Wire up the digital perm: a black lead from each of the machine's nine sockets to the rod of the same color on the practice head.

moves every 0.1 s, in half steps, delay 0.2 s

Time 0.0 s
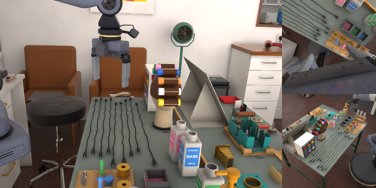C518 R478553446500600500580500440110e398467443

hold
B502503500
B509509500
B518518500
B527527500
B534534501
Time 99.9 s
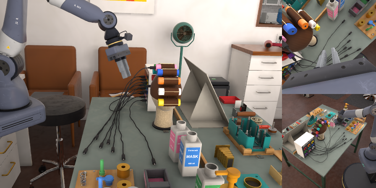C518 R485569508535592482453500412019e394469510

R445574442500538500500
R445572442500538500500
R445572442500540500500
R445572442500540500500
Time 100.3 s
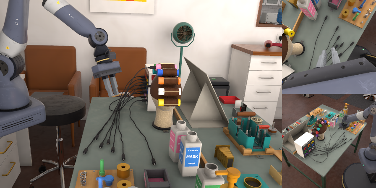C518 R471587493527592472428500431019e398470508

R445572442500538500500
R443572441499538501500
R446572443499540501500
R454566453500540500500
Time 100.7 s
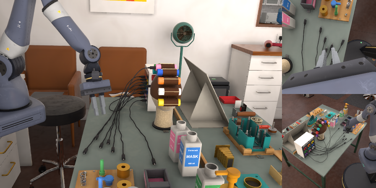C518 R459603480518592465411500455019e408475504

R464562462500538500500
R476556476499538499500
R489548488499536499500
R496526496500522500500
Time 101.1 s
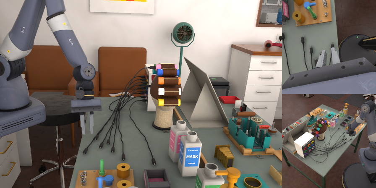C518 R452616472508592462402500478019e420483498

R497508500500508500500
hold
hold
R500498500
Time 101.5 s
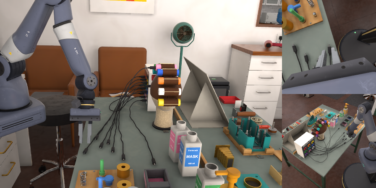C518 R451621471503592461400500492019e424486498

hold
hold
R503498500
hold
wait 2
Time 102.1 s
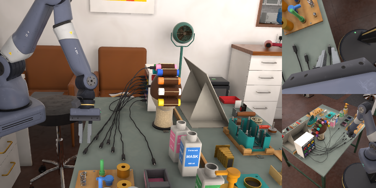C518 R451621471503592461400500492019e424486498

R497522500500516500500
R496542499500530500500
R497542500500528500500
R500530500500518500500
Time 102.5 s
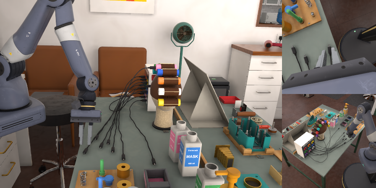C518 R451625471499592461400500503019e428490497

R499518501
hold
hold
hold
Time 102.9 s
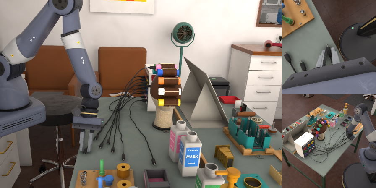C518 R451630471495592461401500511019e432494497

R500500500500500500481
hold
hold
hold
hold
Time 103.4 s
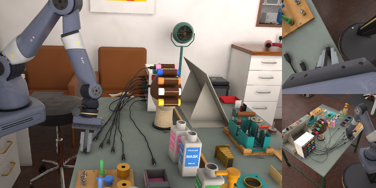C518 R451630471495592461401500511013e432494497

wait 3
R500484500500486500500
R501468501500470500500
R509458505500464500500
R519454512500464500500
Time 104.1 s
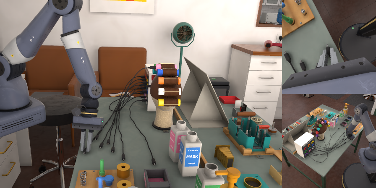C518 R451628471498592461400500504012e429491497

R534452522500464500500
R544456532500464500500
R551460536500462500500
R554462536500464500500
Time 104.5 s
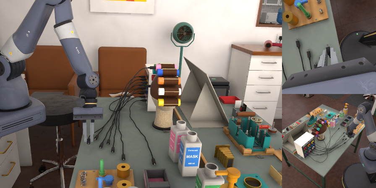C518 R458617476510592462404500473012e422484501

R556464537500464500500
R556466537500464500500
R556464537501464499500
R556464537501464499500
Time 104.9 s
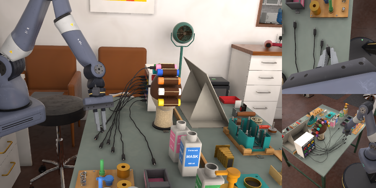C518 R470609484520592466414499448012e418481505

R556464537500464500500
R557464538500462500500
R556464537500464500500
R556464537500464500500
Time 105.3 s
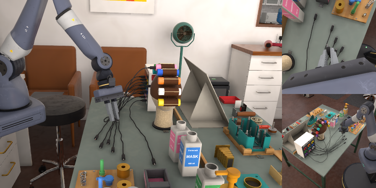C518 R481602491528592472429500430012e415479507

R556464537500462500500
R554466536500462500500
R551470533500464500500
R550474529500464500500
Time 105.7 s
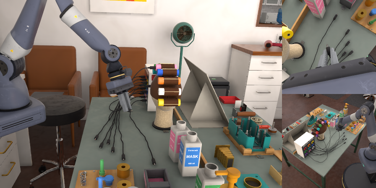C518 R493595499534592480451499413012e415479509

R545482522501462499500
R542490516501462499500
R537498509500464500500
R530504506500466500500
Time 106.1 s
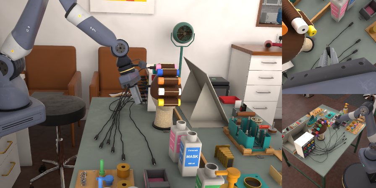C518 R504590505539592492480500402012e417480508

R516504503500478500500
hold
hold
R499498499
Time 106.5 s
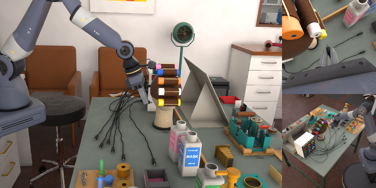C518 R509591506539592498496500400012e420482507

hold
hold
R513498498500484500500
R525498499500470500500
R528500499501476499500
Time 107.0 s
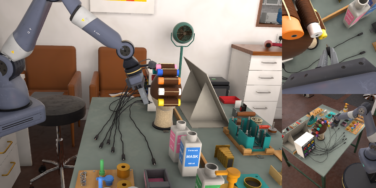C518 R509591506539592498497499400012e421483506

R523500502
R517498502
R516498503
R518498500
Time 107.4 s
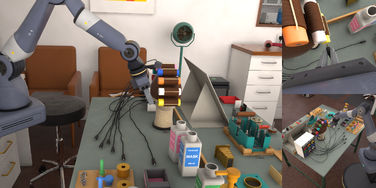C518 R515591506539592504511500401012e424485505

R521498500
R524498500
R524498500
R523498502
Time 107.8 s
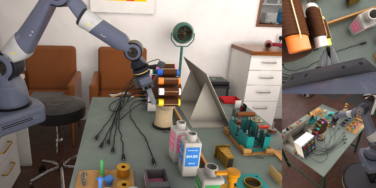C518 R517591507538592504511500401012e426487505

hold
hold
R511498499
R500498497500500494510
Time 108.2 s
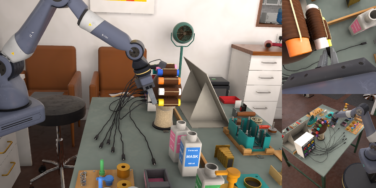C518 R517591507537593504511500401012e426487505

R499498499500500497507
hold
R497500500
R496496499
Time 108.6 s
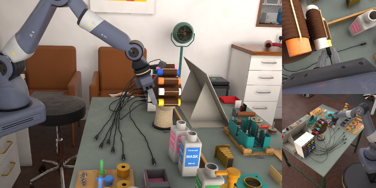C518 R517591506538592504511500401019e426487505

R490478499
R484464499500504500500
R474466498500516500500
R466478496500528500500
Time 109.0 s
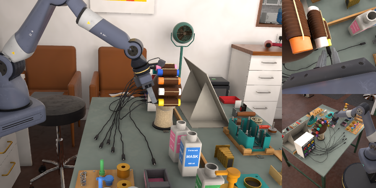C518 R516587506539592504510500400019e423484505

R456488495499534499500
R447496496499536499500
R440504494500538500500
R434512492500536500500
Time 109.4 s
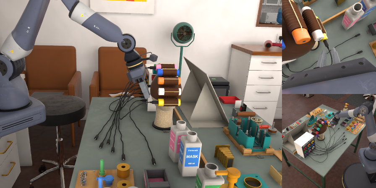C518 R505584505539592493483500401019e416479507

R434520492500536500500
R439526493500536500500
R442532493500536500500
R443536494500536500500
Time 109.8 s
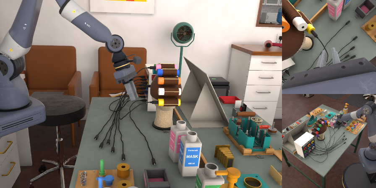C518 R493588504536592484460500408019e410476509

R443540494501538501500
R446540494501536501500
R444542493500536500500
R447540493500536500500
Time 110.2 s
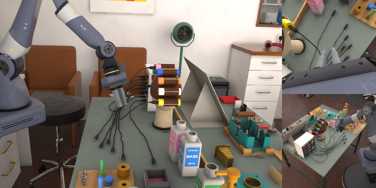C518 R481596502530592475437500422019e410476511

R444540493500538500500
R446540494500536500500
R447540496500536500500
R452538494500536500500
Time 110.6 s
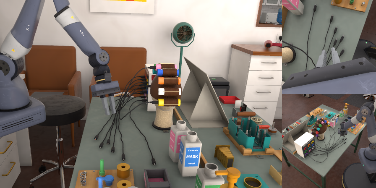C518 R469605501523592468419500442019e413478513

R454536494500536500500
R462536495500536500500
R470536497500536500500
R480534498500536500500
